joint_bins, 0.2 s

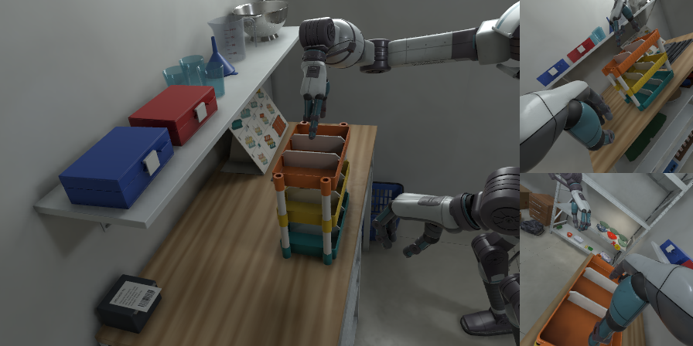R joints 98 38 -53 100 88 -78 -13, 733 -57 352, 3 4 -100, 36 93 5, 85, tips 21 -13 152, 23 130 153, 8 54 95. L joints 123 89 -99 121 96 -37 -13, 628 370 272, 22 -12 -97, -74 63 -25, 20, tips 22 -38 153, 34 -78 154, 9 -78 154. Torso joints 452. Base. Camera 870 963 883, 4 -83 -55, -99 3 -12

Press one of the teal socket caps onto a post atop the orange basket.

128 128 128 128 128 128 128 182 128 128 128 128 128 128 128 128 128 128 128 128 128 128 128 128 44 128 128 128 128 128 128 128 128 128 128 128 128 128
